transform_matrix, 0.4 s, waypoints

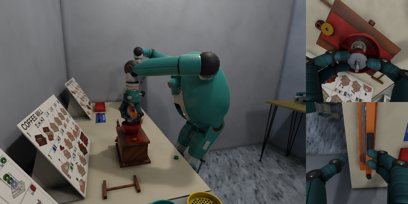R 343 -293 255, 1 0 -100, 100 1 1, 38, tips 0 -28 145, 12 27 146, -12 27 146. L 508 351 163, 4 -3 -100, -53 84 -5, 26, tips 0 24 129, 12 -19 130, -12 -19 130. Base. Camera 633 1115 442, -28 -93 -24, -96 28 2
right matrix: -0.006 1.000 0.014 0.343 1.000 0.006 -0.003 -0.293 -0.003 0.014 -1.000 0.255; gripper: 0.038; thumb: 0.000 -0.028 0.145; index: 0.012 0.027 0.146; middle: -0.012 0.027 0.146
left matrix: -0.845 -0.533 0.040 0.508 -0.534 0.845 -0.028 0.351 -0.019 -0.046 -0.999 0.163; gripper: 0.026; thumb: 0.000 0.024 0.129; index: 0.012 -0.019 0.130; middle: -0.012 -0.019 0.130
base: 0.000 0.000 0.000

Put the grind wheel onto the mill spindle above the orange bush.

right index: 0.012 0.026 0.146
left matrix: -0.963 -0.269 0.033 0.508 -0.270 0.962 -0.040 0.350 -0.021 -0.047 -0.999 0.159; gripper: 0.011; thumb: 0.000 0.004 0.118; index: 0.012 -0.002 0.122; middle: -0.012 -0.002 0.121
